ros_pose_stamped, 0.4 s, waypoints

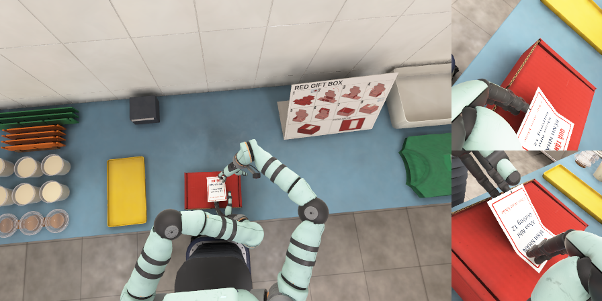R 528 -108 904, -22 -21 -95, -18 97 -17, 81, tips 13 -10 103, 18 89 104, 3 92 105. L 440 -55 941, 93 18 -31, 36 -57 74, 81, tips 12 10 103, 18 -80 106, 3 -89 105. Base. Camera 405 -72 1990, 21 0 -98, -4 -100 0
right_pose: {position: {x: 0.5283, y: -0.1079, z: 0.9036}, orientation: {x: 0.081, y: -0.985, z: 0.098, w: 0.120}}
right_gripper: {position: 0.0806}
right_thumb: {thumb_x: 0.0130, thumb_y: -0.0103, thumb_z: 0.1033}
right_index: {index_x: 0.0182, index_y: 0.0889, index_z: 0.1043}
right_middle: {middle_x: 0.0033, middle_y: 0.0917, middle_z: 0.1045}
left_pose: {position: {x: 0.4403, y: -0.0548, z: 0.9406}, orientation: {x: 0.695, y: 0.417, z: 0.550, w: 0.201}}
left_gripper: {position: 0.0806}
left_thumb: {thumb_x: 0.0124, thumb_y: 0.0101, thumb_z: 0.1030}
left_index: {index_x: 0.0178, index_y: -0.0797, index_z: 0.1065}
left_middle: {middle_x: 0.0034, middle_y: -0.0894, middle_z: 0.1051}
base: {forward: 0.0000, left: 0.0000, turn_left: 0.000}

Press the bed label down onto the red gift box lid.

right_pose: {position: {x: 0.5114, y: -0.0963, z: 0.9160}, orientation: {x: 0.081, y: -0.984, z: 0.103, w: 0.122}}
right_thumb: {thumb_x: 0.0130, thumb_y: -0.0104, thumb_z: 0.1037}
right_index: {index_x: 0.0181, index_y: 0.0892, index_z: 0.1045}
right_middle: {middle_x: 0.0030, middle_y: 0.0898, middle_z: 0.1052}
left_pose: {position: {x: 0.4426, y: -0.0533, z: 0.9372}, orientation: {x: 0.695, y: 0.417, z: 0.550, w: 0.201}}
left_thumb: {thumb_x: 0.0124, thumb_y: 0.0102, thumb_z: 0.1030}
left_index: {index_x: 0.0176, index_y: -0.0804, index_z: 0.1057}
left_middle: {middle_x: 0.0033, middle_y: -0.0896, middle_z: 0.1051}
base: {forward: -0.0001, left: -0.0001, turn_left: 0.000}
